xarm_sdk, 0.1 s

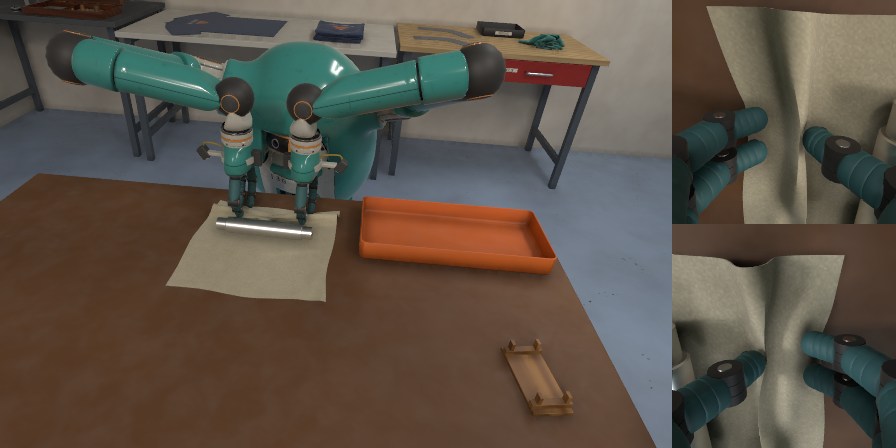R 375 -71 17, -2 -1 -100, -100 0 2, 22, tips 0 -20 145, 12 19 146, -12 20 146. L 376 61 16, -2 -1 -100, 100 0 -2, 21, tips 0 20 145, 12 -18 146, -12 -18 146. Base. Camera 1175 189 533, -83 -6 -56, -11 99 5
right.set_servo_cartesian([375.2, -71.1, 16.5, 178.7, -0.4, -90.0])
right.set_gripper_position(150)
right.move_thumb(0.0, -20.3, 144.5)
right.move_index(11.5, 18.7, 146.3)
right.move_middle(-11.5, 19.6, 146.1)
left.set_servo_cartesian([376.1, 61.1, 16.5, -179.0, 0.5, 89.8])
left.set_gripper_position(144)
left.move_thumb(0.0, 20.4, 144.6)
left.move_index(11.5, -18.2, 146.2)
left.move_middle(-11.5, -18.0, 146.3)
base.move(0.0, 0.0, 0.0)

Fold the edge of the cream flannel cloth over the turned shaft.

right.set_servo_cartesian([377.4, -71.0, 13.5, 178.1, -0.5, -90.0])
right.set_gripper_position(108)
right.move_thumb(0.0, -17.3, 145.5)
right.move_index(11.5, 14.7, 146.3)
right.move_middle(-11.5, 15.6, 146.1)
left.set_servo_cartesian([379.1, 61.7, 12.5, -178.3, 0.3, 90.3])
left.set_gripper_position(102)
left.move_thumb(0.0, 17.4, 145.6)
left.move_index(11.5, -14.2, 146.2)
left.move_middle(-11.5, -14.0, 146.3)
base.move(0.1, 0.1, 0.0)
